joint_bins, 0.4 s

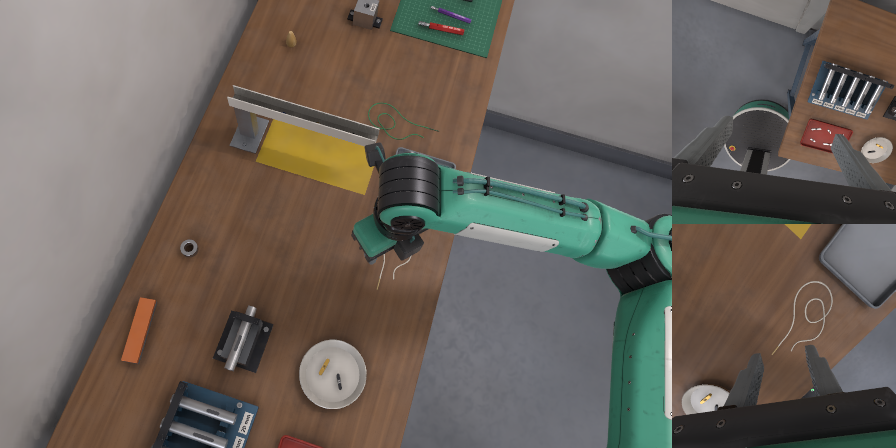R joints -48 78 65 108 87 -107 56, 381 -621 91, 0 0 -100, -75 -66 0, 47. L joints 122 2 -97 67 121 -97 65, 586 -82 302, 0 0 -100, 0 -100 0, 110. Torso joints 505. Camera 435 -338 890, 3 -36 -93, -98 -20 4

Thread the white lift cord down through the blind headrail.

128 126 121 114 121 136 153 104 128 128 128 128 128 128 128 255 128
